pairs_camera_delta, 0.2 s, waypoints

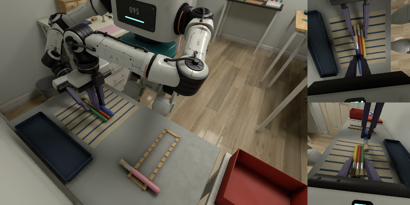R -272 11 673, 64 76 8, -59 55 -59, 48. L -210 10 586, -6 70 72, 58 -56 59, 15. Base. Camera 523, 6 -70 -71

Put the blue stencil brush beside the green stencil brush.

R: position x=+0 y=+0 z=+0 | L: position x=-29 y=-12 z=+26 rotation rx=+0.1 ry=-0.2 rz=+0.3 grip=-15 | base forward=+0 left=+0 turn_left=+0.0
